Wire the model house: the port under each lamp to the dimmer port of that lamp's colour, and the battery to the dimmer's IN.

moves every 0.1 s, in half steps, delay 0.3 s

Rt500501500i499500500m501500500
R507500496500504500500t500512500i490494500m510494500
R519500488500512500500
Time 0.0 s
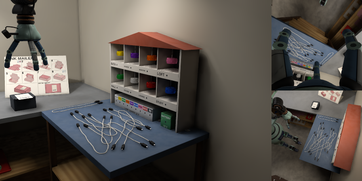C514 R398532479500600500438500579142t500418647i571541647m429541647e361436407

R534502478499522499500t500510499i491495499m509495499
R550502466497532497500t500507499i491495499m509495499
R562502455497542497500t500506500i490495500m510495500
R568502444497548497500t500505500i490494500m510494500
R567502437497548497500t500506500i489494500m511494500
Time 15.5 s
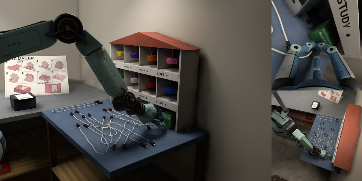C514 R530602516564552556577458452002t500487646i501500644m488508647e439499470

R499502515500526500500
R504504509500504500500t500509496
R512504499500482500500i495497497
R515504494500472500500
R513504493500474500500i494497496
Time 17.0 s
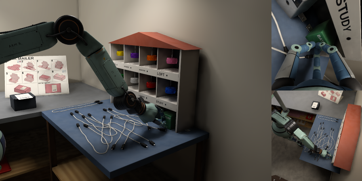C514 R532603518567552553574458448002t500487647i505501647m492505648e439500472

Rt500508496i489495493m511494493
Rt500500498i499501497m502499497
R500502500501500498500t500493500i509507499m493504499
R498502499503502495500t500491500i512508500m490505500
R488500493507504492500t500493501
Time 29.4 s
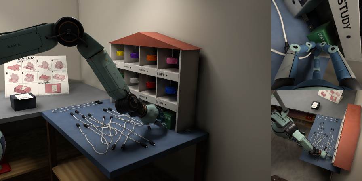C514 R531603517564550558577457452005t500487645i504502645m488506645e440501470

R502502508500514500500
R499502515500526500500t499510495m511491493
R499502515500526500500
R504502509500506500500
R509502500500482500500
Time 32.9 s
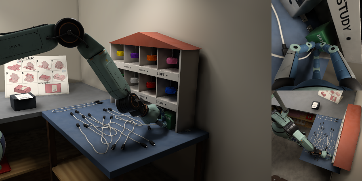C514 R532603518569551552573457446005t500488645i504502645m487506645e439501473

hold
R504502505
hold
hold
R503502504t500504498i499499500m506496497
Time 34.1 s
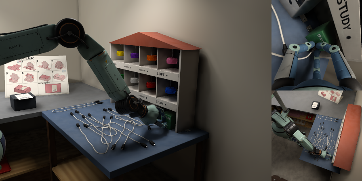C514 R531603517568547557573457448011t500484646i506503645m485509646e440502471

R486500488503506495500t500499501i507504502m500500501
Rt500499501
Rt500499501
Ri501501500
hold
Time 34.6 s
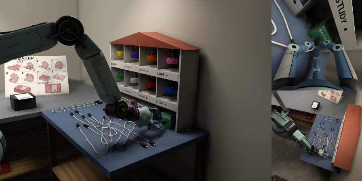C514 R526602514574541554568455442019t500483647i514508647m484509646e439500471

hold
R502502501t500505500i496498500m505498500
R504502500
R504502500t500506500i496497500m505498500
R504502500t500506500i496497500m505497500
Rt500505500i496497500m504497500
R504502500t500501500i495497500m505497500
R509502505i495497500m505497500
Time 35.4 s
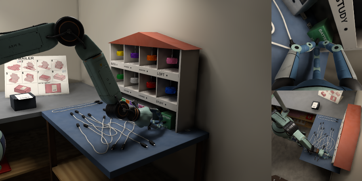C514 R527603514574541554568455442008t500489647i511506647m489506647e439501471

R514500508i495497500m501499500
R517500511i495497499m500500499
R515500510i494497499
R517498511501500498500t500508497i491496495m510494495
R520498513
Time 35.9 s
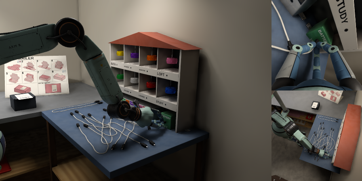C514 R529603515573541554568455442002t500489647i506503648m492504648e440502472

R520498513t500507497
hold
hold
hold
hold
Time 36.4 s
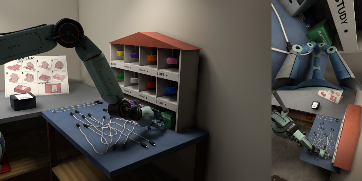C514 R529603515573541554568455442000t500489647i501501645m492504647e440502472

R510498507t500506498i498499498m508496496
R498498499t500497499i508504500m498502498
R484492487502504501500t500487499i519510501m488508499
R468484478501512503500t500484499i521512501m485510499
R460478481499526506500t500487500
R461478492499538511500i509505501
R463482505498546512500
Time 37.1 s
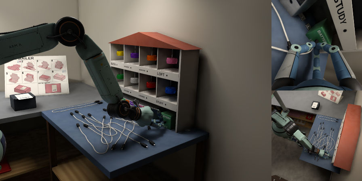C514 R527601513574541553567456440016t500481646i511507646m487508646e438498472

R464488512497548514500
R465492518499548515500
R469492520499546515500
R468494521497548514500
R467498523497548514500
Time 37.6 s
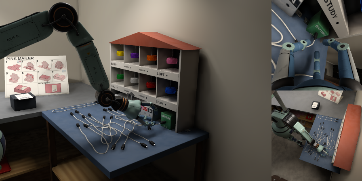C514 R517597512584550522545460420039t500472646i524514647m476514646e428487484

R466504525499548515500
R463510526499546515500
R460522524498534512500
R464526521498522508500
R477518513500512504500
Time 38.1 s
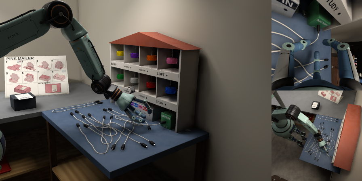C514 R507597516576562482509462408040t500472646i524514647m476514646e420486497

hold
hold
hold
hold
hold
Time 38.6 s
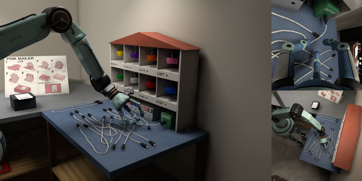C514 R502601519572565474500462407040t500472646i524514647m476514646e419490502

hold
R522502498
R546504495
R559510491498498499500
R560514489
R542524493
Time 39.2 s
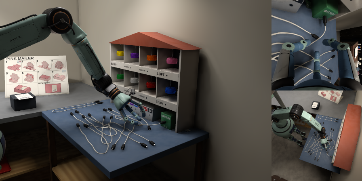C514 R507601519572565474501462408040t500472646i524514647m476514646e421492501

R521530495
R504530497
R499524497
R498514499
Rt500498501
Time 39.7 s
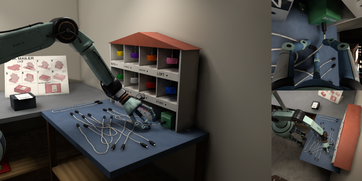C514 R516608517572564474501461408039t500473646i524514647m476514646e426501500

Rt500498502
R498512495499500502500t500497502m499498501
Rm498498501
R500512496t500496502
Rt500495502
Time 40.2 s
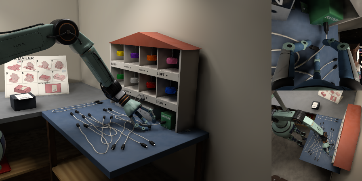C514 R516608517573564475501463407037t500475646i524514647m477515646e426501500

Rm497498500
Rt500502502i495497500m503495500
Rt500503501m503496500
Rt500504501i495497500m503496500
Rt500504500i495497500m504497500
Rt500504501i495497500
Rt500503501i495497500m503497501
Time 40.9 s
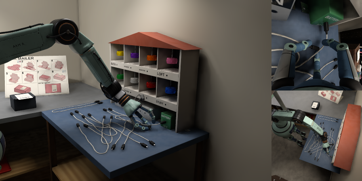C514 R516609517573564475501463407029t500479646i520512647m480513646e426501500

R499506497t500503501i495497500m503497501
Rt500504500i495497499m503496500
Rt500504501i495497500m504496500
Ri495497500m500498500
Rt500498500i496498500
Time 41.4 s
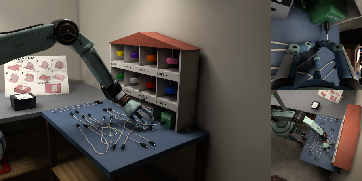C514 R516609517572564475501462407016t500486646i513508647m486510647e426502500

Ri495497499
Rt500500499m501498499
Rt500506498i495497497m505495497
Rt500509497i492496495m509493495
Rt500511496i489494493m513491493
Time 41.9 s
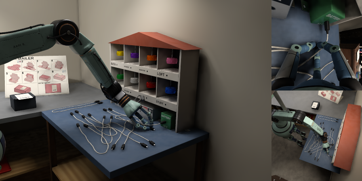C514 R516609517572564474501462408008t500487646i507504647m487509647e426502500

Rt500506498i495497497m507494497
hold
hold
Rm507494496
hold
hold
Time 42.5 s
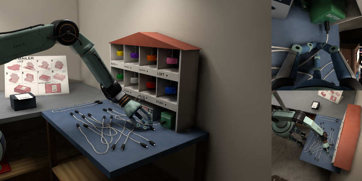C514 R516609517572564474501462408005t500489647i505503646m489509647e426502500

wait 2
R498502499
R489498492
R476492482
R458492468t500507497i495497497
R443496458i494497497m508493495
R436500454
R436502454t500507497i495497497m509493495
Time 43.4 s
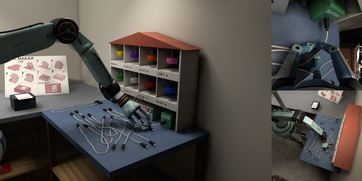C514 R511608513572564474501462408004t500490647i504502645m489509647e425497499

R448506463t500504498i497499498m504496498
R464508474t500503499i498499499m503497499
R483506486t500499501i499500502m496501502
Ri502501501m498500501
R498504499t500505498i496498498m504497498
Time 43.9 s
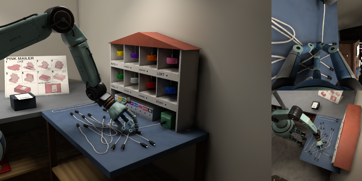C514 R497609503573564475501462408000t500491646i504502645m492506645e422489497

Rt500507497i494497496m507496497
Rt500508496i493496496m508495496
Ri493495495
Rt500506497i494496496m505497497
Rt500500498i500500498m500500499
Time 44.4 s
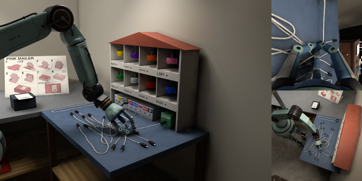C514 R496609502572564474501462408000t500491647i504503646m492504645e422489497

Rt500493500i508504501m493504501
Rt500489500i512507501m491506501
Rt500489501i512507502m491506502
Rt500491501i507504501m492505502
Rt500492501
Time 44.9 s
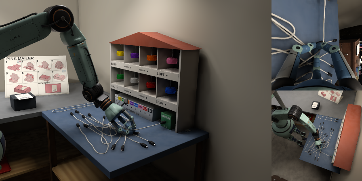C514 R495609502572564474501462408005t500489646i508505646m490505645e422489497

Rt500493502m495503501
Rm495502501
Rt500493502i499499499m497501500
Rt500502499i491495496m507495497
Rt500509496i484491491m515490492
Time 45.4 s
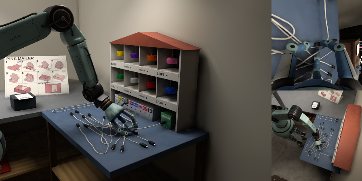C514 R496609502572564474501462408023t500481645i517510647m484511646e422489497

Rt500516493i478487486m523486486
Rt500515493i482490488m519488488
Rt500504499i494498498m507497497
Rt500497502i501503502m499502502
Rt500495503i504505504m496504504
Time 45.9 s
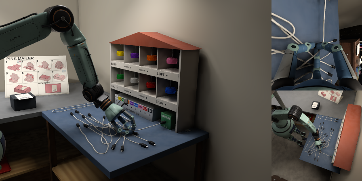C514 R496609502572564474501462408000t500490641i505501640m495502640e422489497

hold
Rt500497502
hold
R501502498m497502502
Rt500498501i501500501m496502502
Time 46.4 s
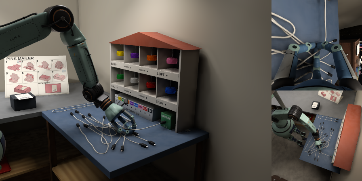C514 R496609502572564474501462408005t500487644i509505644m493504643e422489497

Ri501501501
Ri502501501m495503503
hold
Rt500497501
hold
